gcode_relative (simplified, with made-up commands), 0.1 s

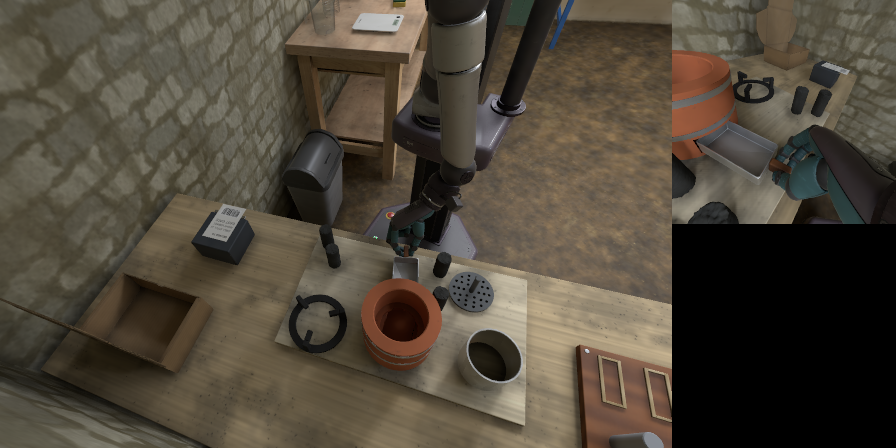R 416 99 867, 36 25 -90, 53 -85 -2, 5, tips 17 38 124, 23 59 124, 2 57 121, -10 40 66, -21 39 60. Camera 832 246 1600, -44 -39 -81, -55 83 -10

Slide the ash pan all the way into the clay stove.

G91 G1 X0.0 Y0.0 Z0.0 A0.0 B0.0 C0.0 S0.0
